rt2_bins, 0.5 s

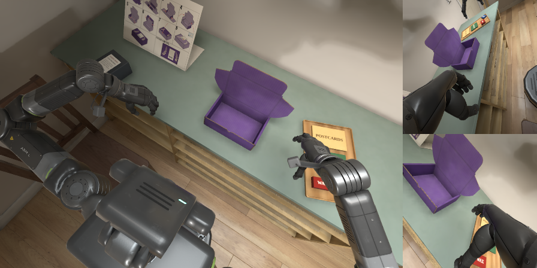R 502 -247 988, 0 -1 -100, 94 33 0, 96, tips 15 -20 119, 21 114 119, 4 115 121, -13 115 117, -28 112 97. L 364 297 964, 1 0 -100, -64 77 -1, 39, tips 15 -20 124, 21 -74 126, 4 -73 125, -12 -74 121, -27 -77 109. Base. Camera 153 -53 1602, 37 18 -91, 54 -84 5

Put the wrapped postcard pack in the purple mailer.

0 106 87 136 129 127 56 0 128 128 128 128 128 128 128 128 128 128 128 128 128 128 128 127 129 128 127 128 130 152 128 128 128 128 128 128 128 128 128 128 128 128 128 128 128 128 128 128
